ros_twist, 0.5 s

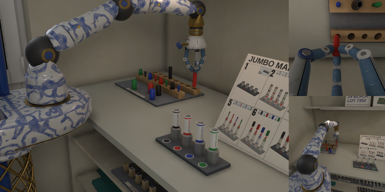R 697 -70 126, 3 1 -100, 53 85 2, 11, tips 0 -15 146, 10 6 146, -12 7 146. Base. Camera -291 -1138 522, 53 78 -34, 83 -56 -1

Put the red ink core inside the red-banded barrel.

twist: {linear: {x: -0.131, y: -0.132, z: 0.097}, angular: {x: 0.01, y: 0.01, z: 0.00}}
gripper: {position: 0.000}
thumb: {thumb_x: 0.000, thumb_y: 0.000, thumb_z: 0.000}
index: {index_x: 0.000, index_y: 0.001, index_z: 0.002}
middle: {middle_x: 0.000, middle_y: 0.000, middle_z: 0.000}
cmd_vel: {linear: {x: 0.000, y: 0.000}, angular: {z: 0.000}}
